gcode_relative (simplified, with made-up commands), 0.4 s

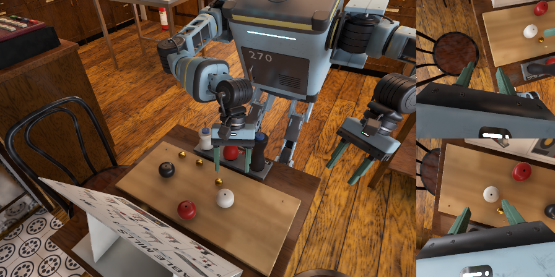R 583 80 897, 30 15 -94, 46 -89 0, 70. L 503 337 946, 43 -21 -88, -43 -90 0, 50. Base. Camera 1007 301 1430, -61 -43 -66, -54 84 -5

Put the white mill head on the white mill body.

T1 G91 G1 X29.0 Y-4.5 Z-56.5 A0.2 B0.1 C2.5 S70.2
